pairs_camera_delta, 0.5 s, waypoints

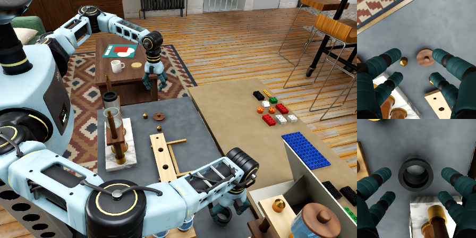R 144 277 671, -2 75 66, 97 -15 20, 62, tips 19 -39 131, 19 39 131, -19 39 131, -19 -39 131. L -112 -158 1046, -2 75 66, 98 16 -15, 38, tips 18 27 131, 19 -27 131, -19 -27 131, -19 28 131. Base. Camera 731, 2 -75 -67

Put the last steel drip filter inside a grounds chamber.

R: position x=-1 y=+20 z=+18 grip=-17 thumb thumb_x=+0 thumb_y=+6 thumb_z=+0 index index_x=+0 index_y=-8 index_z=+0 middle middle_x=+0 middle_y=-8 middle_z=-1 ring ring_x=+0 ring_y=+7 ring_z=-1 | L: position x=+0 y=+0 z=+0 grip=+1 thumb thumb_x=+0 thumb_y=+0 thumb_z=+0 index index_x=+0 index_y=+0 index_z=+0 middle middle_x=+0 middle_y=+0 middle_z=+0 ring ring_x=+0 ring_y=+0 ring_z=+0 | base forward=+0 left=+0 turn_left=+0.0
